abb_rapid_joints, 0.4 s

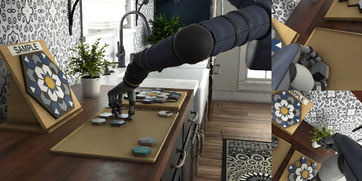R joints 127 14 -84 101 91 -96 87, 439 35 1329, 0 0 -100, 100 0 0, 96, tips 15 -12 123, 21 106 124, 4 106 125, -13 107 122, -28 104 102. L joints 71 56 -93 108 53 -43 35, 532 191 935, 0 0 -100, -86 51 0, 45, tips 15 -17 125, 24 -77 126, 6 -77 125, -10 -40 66, -21 -39 60. Torso joints 777. Camera 148 1341 1283, 28 -94 -21, -96 -28 0
T_ROB_R: MoveAbsJ [127.1,14.3,-83.5,101.3,91.5,-96.3,87.1], vmax, fine, tool0;
T_ROB_R: g_MoveTo 96.0;
T_ROB_R: Set_thumb [14.9,-12.0,123.1];
T_ROB_R: Set_index [21.1,105.6,124.2];
T_ROB_R: Set_middle [3.9,106.3,125.3];
T_ROB_R: Set_ring [-12.5,106.7,121.6];
T_ROB_R: Set_little [-28.1,104.4,102.2];
T_ROB_L: MoveAbsJ [71.4,56.2,-93.3,108.0,53.2,-42.8,34.7], vmax, fine, tool0;
T_ROB_L: g_MoveTo 45.2;
T_ROB_L: Set_thumb [14.9,-16.7,124.5];
T_ROB_L: Set_index [24.1,-76.7,125.6];
T_ROB_L: Set_middle [6.2,-77.1,125.2];
T_ROB_L: Set_ring [-9.9,-39.8,65.9];
T_ROB_L: Set_little [-20.9,-39.2,59.5];
Set_torso [776.6];

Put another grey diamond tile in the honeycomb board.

T_ROB_L: MoveAbsJ [71.8,56.4,-93.1,108.4,53.7,-43.2,34.5], vmax, fine, tool0;
T_ROB_L: g_MoveTo 28.3;
T_ROB_L: Set_thumb [15.2,-21.9,123.7];
T_ROB_L: Set_index [23.1,-71.7,124.8];
T_ROB_L: Set_middle [6.2,-73.4,124.5];
T_ROB_L: Set_ring [-9.9,-40.3,64.9];
T_ROB_L: Set_little [-21.3,-39.2,58.9];
